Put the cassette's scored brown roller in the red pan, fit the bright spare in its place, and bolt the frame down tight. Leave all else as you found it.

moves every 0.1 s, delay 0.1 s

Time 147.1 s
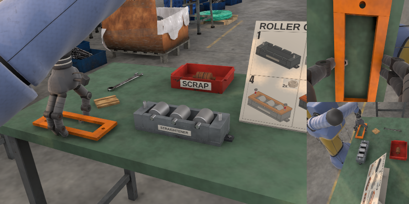C524 R428605461500600500453500412094t500441676i515558678m485558678e512475409

R499484500
R500479499
R502470499
R505465499
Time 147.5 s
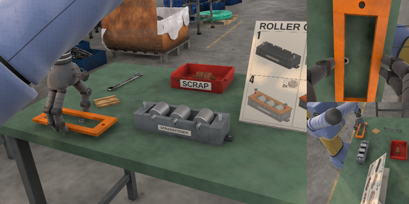C524 R429601461500600500453500412094t500441676i515557678m485557678e512472406

R511460498e504479471
R519458497e507479464
R532464495e514486457
R544475492e521495454
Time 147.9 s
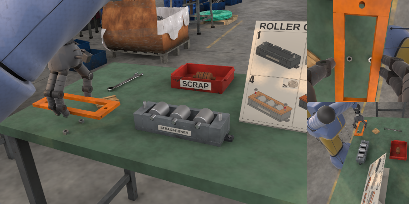C524 R434586460500600500453500412094t500441676i515557678m485557678e514464395

R552486490e524502454
R553492490e523506458
R552496490e521509460
R551496490e519508461
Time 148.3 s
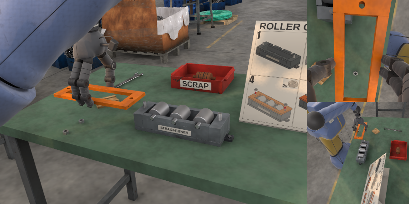C524 R455581456499600500453499412094t500441676i515557678m485557678e523464375

R553496490e517509461
R553496490e509499461
R554497490e502492462
R552496490e504495466
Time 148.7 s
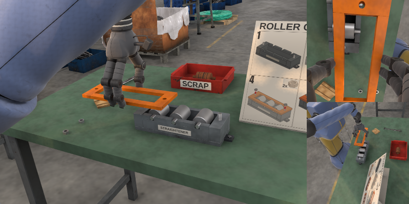C524 R477581451499600499453499412094t500441676i515557678m485557678e529467359

R549497490501501499500e508505470
R547499491e509509475
R540502493e508510481
R531503495e505508488
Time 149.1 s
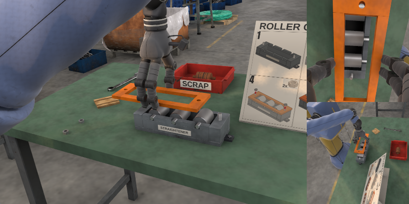C524 R499582447499600500452499412094t500441676i515557678m485557678e532468345

R520503497
R511501498
R504498499
hold
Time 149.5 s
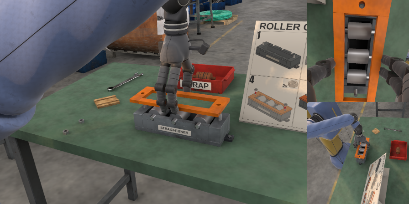C524 R510585445499600500452500412094t500441676i515557678m485557678e534471341

R498495500500500499500
hold
hold
hold
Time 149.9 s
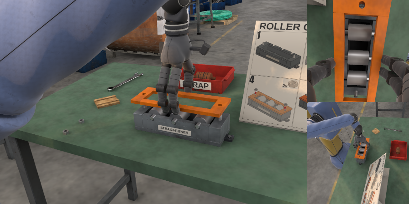C524 R510585445500600500452500412094t500441676i515557678m485557678e534470341

R499500499
R499504499
R498505499
R498503499
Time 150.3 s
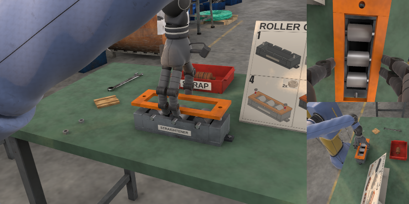C524 R510587445500600500452500412094t500441676i515557678m485557678e534471342

R498503499500499500500
R498503500
R498504500
R499504500
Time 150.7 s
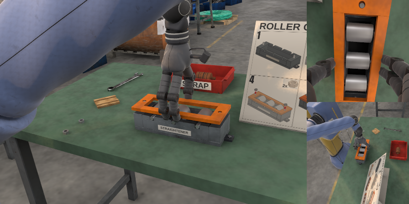C524 R510590444500600500453500412094t500441676i515557678m485557678e535473342

R499505500
R498504500e502504503
R498501500e501502502
R498498500500500500500e501502500
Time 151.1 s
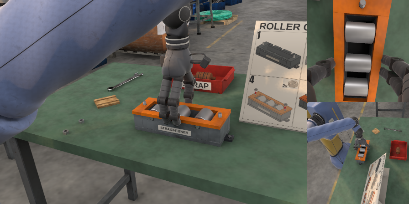C524 R510593444500600500453500412094t500441676i515557678m485557678e536475343

Re501503499
hold
R498501499t500523498i500482499m500483499
Rt500508500i500494500m500494500
R499500500t500499500i500501500m500501500
R499499500t500498500i500502500m500502500
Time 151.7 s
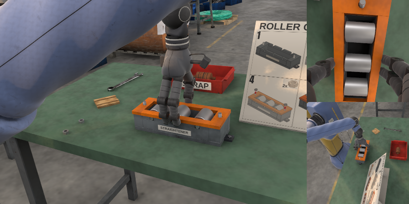C524 R510593444500600500453500412095t500440676i515557678m485557678e536475343

Rt500497500i500503500m500503500
Rt500496500i500504500m500504500
R498497500t500494500i500507500m500507500
R498492500t500496500i500505500m500505500
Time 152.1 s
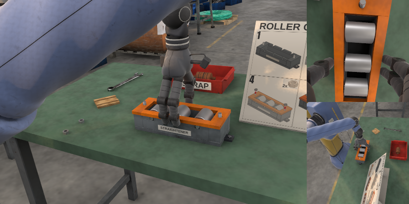C524 R510593444500600500453500412103t500436676i515562678m485562678e536475343

R498486500
R499479500e495490495
R499474500
R499476500
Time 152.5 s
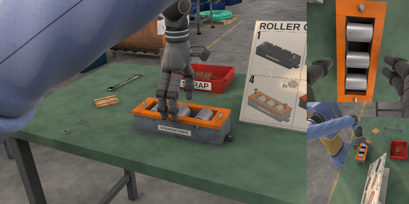C524 R510587444500600500453500412110t500433676i515565678m485565678e535472342

R499483500
R499490500
hold
hold
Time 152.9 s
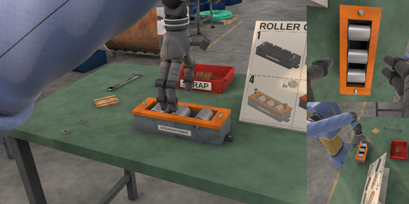C524 R510581444500600500453500412110t500433676i515565678m485565678e533469340

hold
Rt500499500i500501500m500502500
Rt500492502i500508501m500508501
Rt500485502i500516501m500516501
Rt500482501i500516501m500516501
Rt500484499i500516499m500516499
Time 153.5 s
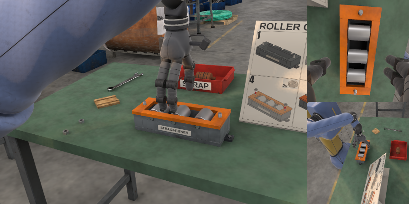C524 R510581444500600500453500412127t500425678i515574679m485574679e533469340

Rt500491499i500510499
Rt500495499
hold
hold
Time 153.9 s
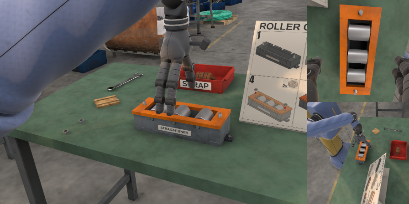C524 R510581444500600500453500412152t500409677i515590678m485590678e533469340

R492499502t500508500i500491500m500491500
R486499504t500512500i500488500m500487500
R480499506500499500500t500511500i500489500m500489500
R478499506t500508499i500489499m500489499
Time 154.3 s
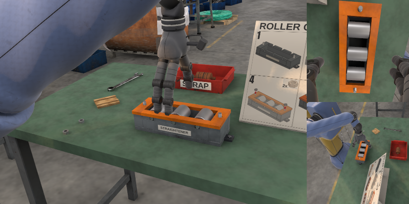C524 R507582445500600500453500412144t500416677i515582679m485582678e533469342

R476499506500499500500t500507500i500489500m500489500e496496512
R476499507t500506500i500489500m500488500
R476499507500499500500t500506500i500488500m500488500
R476499507t500507499i500489500m500488500
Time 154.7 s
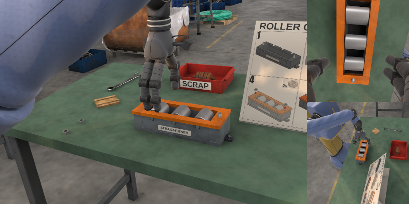C524 R498582448500600500454500411120t500426677i515568678m485568678e531467348

R476499507500499500500t500508499i500489500m500488500
R476499506500499500500t500509500i500488500m500488500
R476500506t500509500i500488500m500488497e496498513
R476499507500499501500t500509500i500488494m500488491e495497513
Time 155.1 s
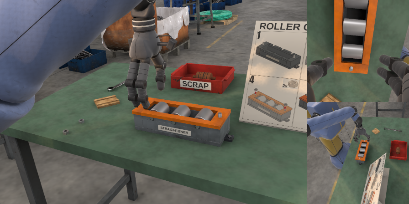C524 R489582451500600500455500411096t500435677i515554678m485553678e529465354

R476499507t500509500i500488488m500487486
R477499506500499500500t500510500i500487483m500488486
R476500506500499500500t500510498i500489488m500489491
R476500507t500512491i500490494m500490496
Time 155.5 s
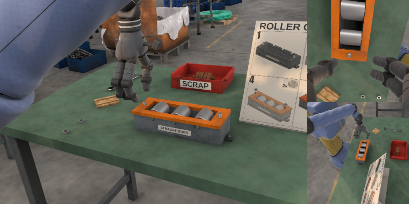C524 R479582454500600499456500410067t500447677i515537666m485535664e527463361

R476500507500499500500t500512485i500491498m500491498
R476499507t500512485i500488499m500494499
R476499507500499500500t500510491i500494500m500495500e494497514
R477499506t500508496i500495500m500495500e493497513
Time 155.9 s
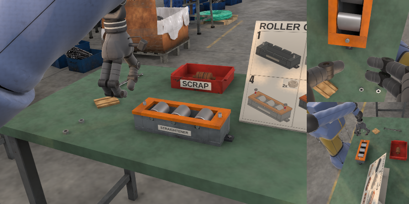C524 R470583457500600499457500410039t500463663i515525660m485525660e524463369

R476499506500499500500t500506499i500497500e494498514
R476499507t500505500m500497500e494499515
R476500507500499501500t500506500e494499515
R476500507500498501500t500506500
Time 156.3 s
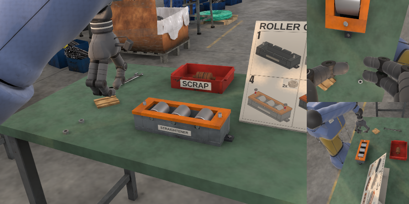C524 R460583460501600499458500409025t500472659i515519660m485520660e520461376

R476500506t500506500
R476500506t500501500i500499500m500499500
R476502507501499500500t500503498i500497499m500496499
R477504507t500501500i500499500m500499500
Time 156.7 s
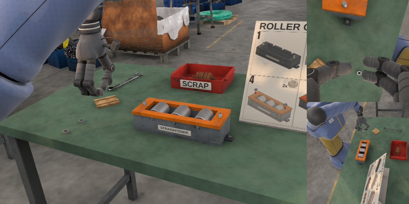C524 R451583463500600499460499408018t500478659i515519660m485519660e516460383

R478507506500499500500i500501500m500501500
R479509506500499500500
R480512505500499500500e493505519
R482514505500499500500
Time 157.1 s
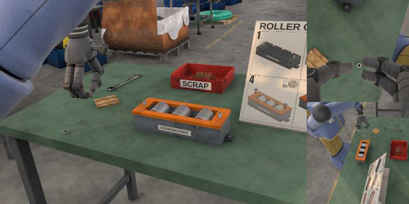C524 R442586466500600500461500408017t500479659i515518660m485518660e513461392

R484516504500499500500
R486518504500499500500
R488520503
R490520503501499500500
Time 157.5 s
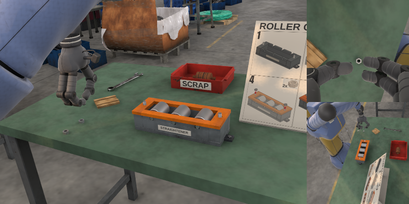C524 R435593468501600499463500407018t500479659i515519660m485519660e510464401

R492518501
R494514501500499500500e500509510
R496508500e500504505
hold
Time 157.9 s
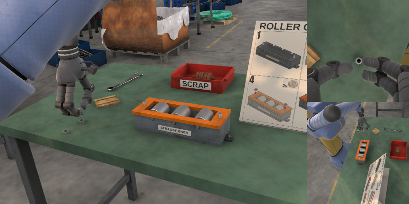C524 R432601469500600500464500407018t500479659i515519660m485519660e509469407

R499499500
hold
R499500500
R499506500500499500500
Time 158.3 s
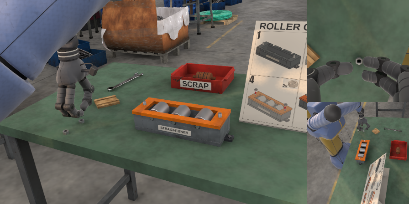C524 R432602469500600500464500407018t500479659i515519660m485519660e509469407

R499511500500498500500
R499513501500498500500
R499513501500498500500
R499511500
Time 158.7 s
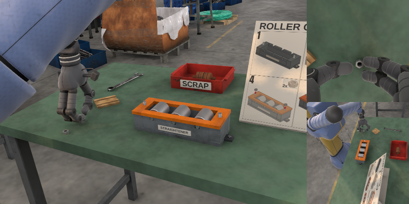C524 R432607469500600499466500406018t500479659i515519660m485519660e509471409

R499508499
R499504499
hold
hold
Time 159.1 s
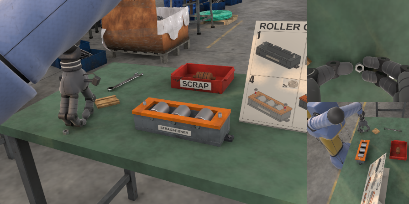C524 R432610469500600499467500406018t500479659i515519660m485519660e510474411

hold
R498500500
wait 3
Rt500501500
Rt500504500i500496500m500496500
Rt500505500i500495500m500495500
Rt500504500
Rt500504500i500495500m500495500
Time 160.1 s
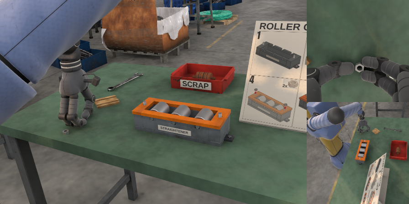C524 R432610469500600500467500406011t500482658i515516660m485516660e510474411

Rt500503500i500495500m500495500
Rt500500501i500495500m500495500
Rt500498500i500495500m500495500
Rt500501499i500499499m500499499
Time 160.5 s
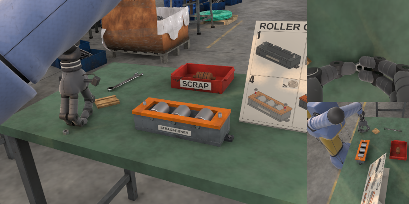C524 R432610469500600500467500406004t500485659i515512660m485512660e510474411

Rt500504498i500499499m500499499
Rt500506497i500499498m500498498
R499499500i500497498
R499494500t500505498i500496498m500496498
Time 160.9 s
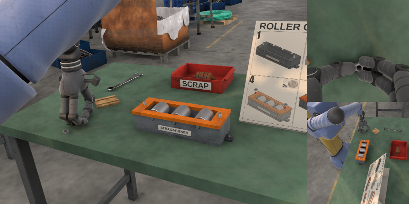C524 R432610469500600499467500406004t500485658i515511660m485511660e510474411

R500488500501499500500
R502480499501495500500e500486486
R505472498500489500500
R509462496499483500500
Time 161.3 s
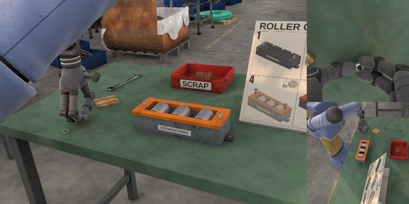C524 R433606469500600500470500405003t500486658i515511660m485511660e510471408

R516456494500478500500
R527460490500475500500e509476456
R539469486500474500500e514482451
R546482483499475500500
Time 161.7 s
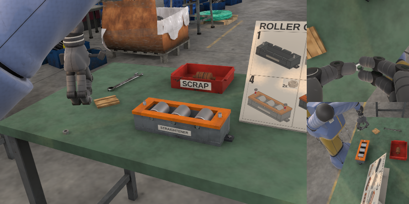C524 R440590466500600500500500400003t500486658i515511660m485511660e512460393

R550491482499477500500
R552497482500478499500e521503457
R552499481500477499500e519503457
R551500481500477499500e517505459
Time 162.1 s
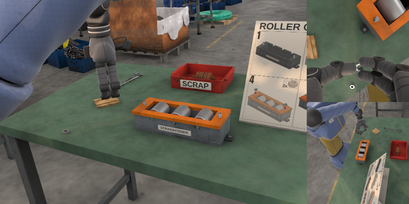C524 R462585458499600500534500406003t500486658i515511660m485511660e520459373

R550500481500478499500e515506461
R551499482500478499500e514506461
R551500482500478499500e512507463
R551500481500477499500e510508465
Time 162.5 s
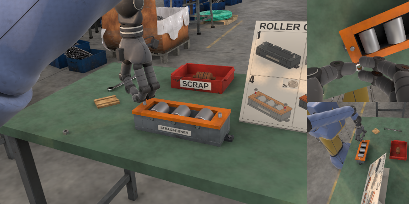C524 R484585450499600500563501422003t500486658i515511660m485511660e526461355

R551499481500477499500e509508466
R551499481500478499500e508508468
R551500481500478498500e506508471
R550500482500478498500e505507474
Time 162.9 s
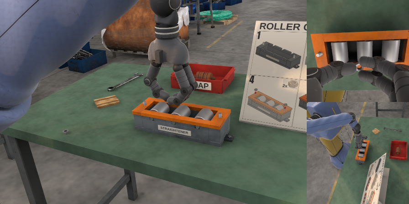C524 R506586442499600500585501447003t500486658i515511660m485511660e530464339

R549499482500478499500e504506476
R542499485500481499500
R535499488500485498500
R524499491499490498500
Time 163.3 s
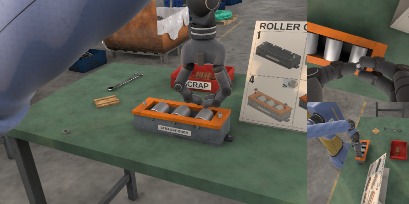C524 R527586434499600500597501476003t500486658i515511660m485511660e532467328

R514499494499493499500
R506498498
R501499500500499499500
hold
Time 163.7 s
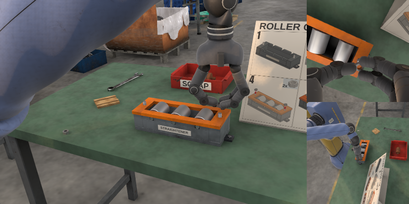C524 R534586431499600500599501487003t500486658i515511660m485511660e532468326

R498499500
hold
R498502499
R498507499e508513499
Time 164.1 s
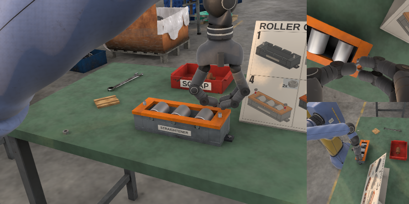C524 R534586431500600500599500487003t500486658i515511660m485511660e532468326

R498509500e511518499
R499508500e510518499
R499506500
R498503500
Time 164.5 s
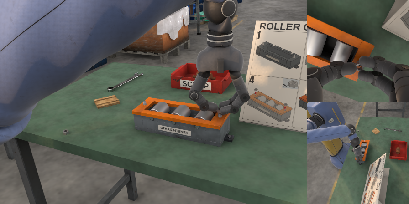C524 R534591431500600500599500487003t500486658i515511660m485511660e535473326

R498502500
R498502500
hold
R499500500
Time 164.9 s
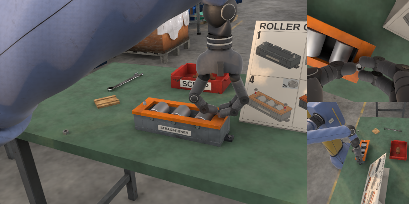C524 R534592431500600500599500487003t500486658i515511660m485511660e536474326

hold
hold
R499499501500510500500
R499499501500521500500
R500500501500534500500
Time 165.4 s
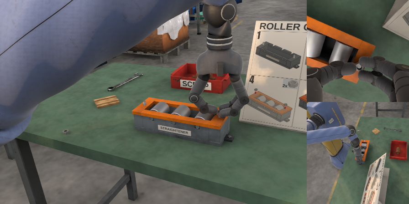C524 R534592431500600500598500482003t500486658i515511660m485511660e536475326

R500500501500544500500e505508500
R500499502500548500500
R500499502500550500500
R500499501500550500500e504509500
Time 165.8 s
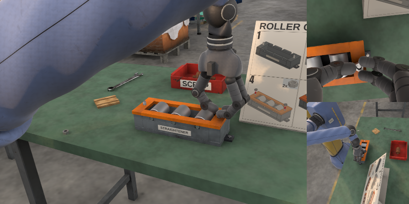C524 R534592431500600500572500430003t500486658i515511660m485512660e538477326

R501499501500550500500
R501499501500550500500
R501500501500550500500e504509499
R501500500500550500500
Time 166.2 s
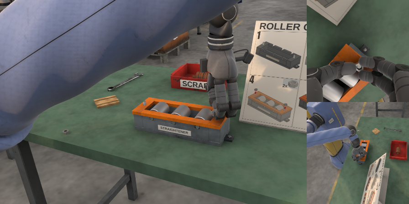C524 R535592431500600500507500400003t500486658i515511660m485512661e539481325

R501499500500550499500
R501500500499550500500e504508500
R500500500500550500500
R500500499500549500500
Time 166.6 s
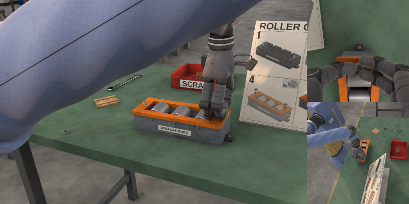C524 R535592431500600500439500421003t500486658i515511660m485512661e540483325

R500500499500550500500e504508498
R500500499499550500500
R499500499499550500500
R499500499500550500500e503508498
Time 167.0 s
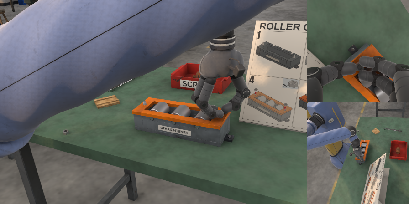C524 R536592431500600500402500481003t500486658i515511660m485512661e542486324

R499500499500550499500
R499500499500549499500
R499500500500550500500e503508498
R498500500500549500500
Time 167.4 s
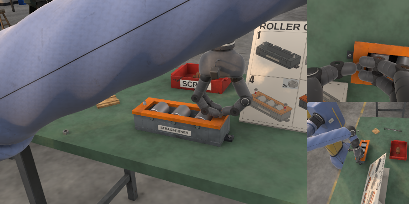C524 R536592430501600500414500551003t500486658i515511660m485512661e543489324

R498500500500548500500e502505500
R498500500500546500500e497493500
R498500500500548500500e496491500
R498499500500549500500
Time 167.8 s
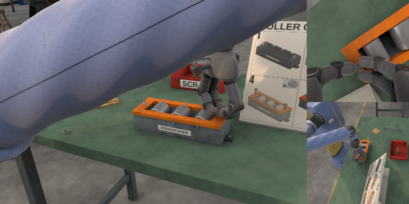C524 R535592430500600500467500594003t500486658i515511660m485512660e543488323

R498499500500550500500e502506500
R498500501500550500500
R498500501500550500500e503506500
R498499501500550500500
